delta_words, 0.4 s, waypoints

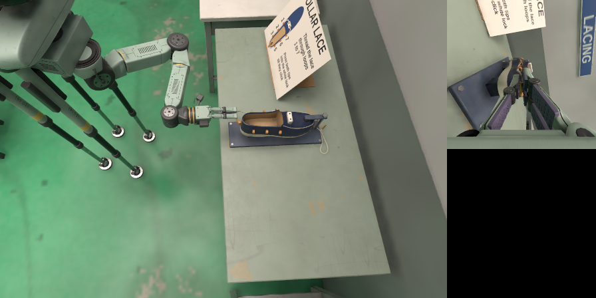R 38 896 496, 99 7 10, 9 -97 -23, 5. Base. Camera 1024, 0 93 36, 100 0 0

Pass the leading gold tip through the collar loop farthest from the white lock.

R right 10 away 4 tipaway 0 close 5 B500500500
